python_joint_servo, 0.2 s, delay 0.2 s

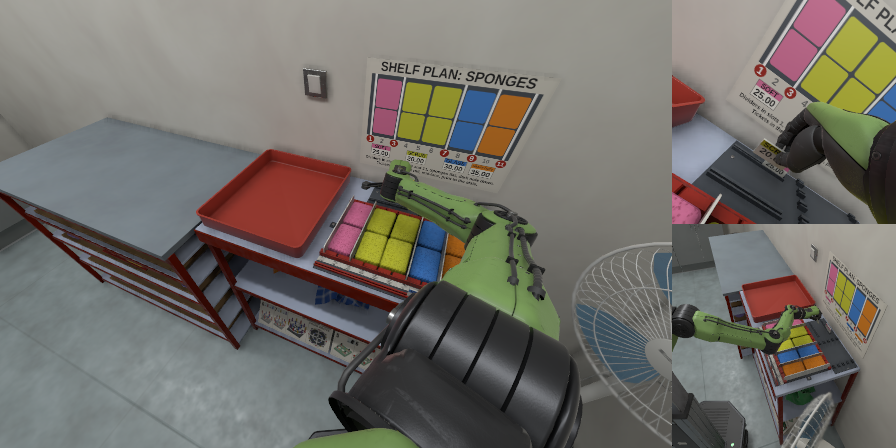R joints -5 66 75 -52 85, 432 -739 102, 18 -45 -88, 34 -81 48, 0, tips 15 40 124, 24 54 125, 6 53 125, -10 43 56. Torso joints 740. Base. Head -49 46. Camera 102 -61 641, 46 -52 -72, -75 -66 0
arm.servo_j([-0.094, 1.153, 1.309, -0.910, 1.490])
arm.gripper.move(0.000)
arm.move_thumb(0.015, 0.040, 0.124)
arm.move_index(0.024, 0.054, 0.125)
arm.move_middle(0.006, 0.053, 0.125)
arm.move_ring(-0.010, 0.043, 0.056)
torso.move(0.740)
base.move(0.000, 0.000, 0.000)
head.move(-0.851, 0.798)

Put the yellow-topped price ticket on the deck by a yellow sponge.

arm.servo_j([-0.074, 1.141, 1.299, -0.909, 1.465])
arm.move_thumb(0.016, 0.052, 0.120)
arm.move_index(0.022, 0.048, 0.123)
arm.move_middle(0.005, 0.046, 0.122)
base.move(-0.082, -0.002, 0.058)
head.move(-0.850, 0.798)
